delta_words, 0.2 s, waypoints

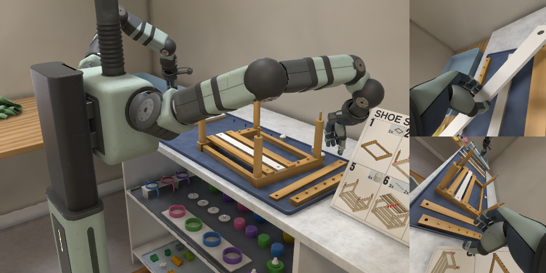R 340 457 1033, -1 100 1, -19 -1 98, 41, tips 12 12 105, 18 66 106, 3 66 105, -11 67 102. L -141 518 1765, 4 100 2, 8 2 -100, 25, tips 13 -20 104, 18 -58 105, 4 -58 105, -11 -58 102. Base. Camera 634, -1 38 93, 100 2 0

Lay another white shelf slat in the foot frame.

R right 0 close 1t500500500i500500500m500500500 L right 30 up 4 near 35 cw 9 close 15t501486496i500508498m499505498r500502500 B500500500
